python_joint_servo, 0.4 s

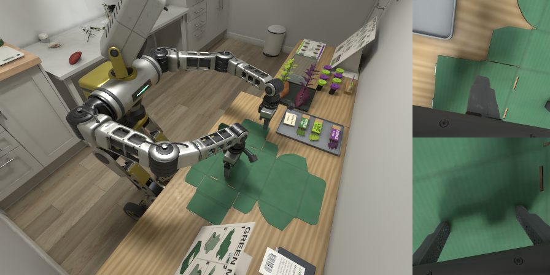R joints 87 6 -100 66 -89 79 -113, 504 5 785, 1 0 -100, -12 -99 0, 100. L joints 84 33 -81 63 84 -87 22, 585 235 847, 8 -7 -99, -13 -99 6, 0. Torso joints 314. Base. Camera 600 -515 1552, -26 61 -75, 92 40 1
right.servo_j([1.513, 0.097, -1.751, 1.152, -1.553, 1.376, -1.965])
right.gripper.move(0.100)
left.servo_j([1.464, 0.584, -1.419, 1.095, 1.471, -1.512, 0.376])
left.gripper.move(0.000)
torso.move(0.314)
base.move(0.000, 0.000, 0.000)

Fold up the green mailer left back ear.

right.servo_j([1.495, 0.093, -1.760, 1.141, -1.559, 1.360, -1.968])
left.servo_j([1.405, 0.351, -1.436, 0.665, 1.393, -1.391, 0.193])
